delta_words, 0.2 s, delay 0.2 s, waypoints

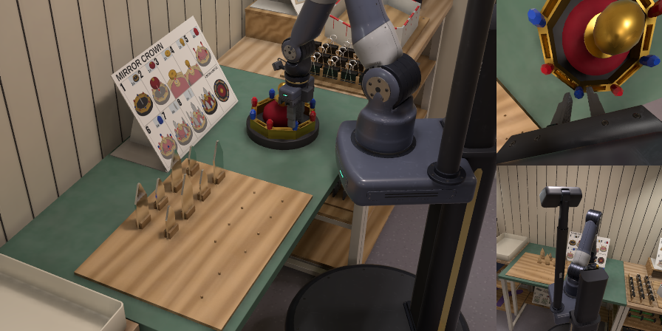R 127 1028 1640, 0 100 0, 59 0 81, 30. Base. Camera 1119, 0 59 81, 100 1 0

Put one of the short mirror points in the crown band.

R left 10 up 20 near 6 tipaway 0 B501500500
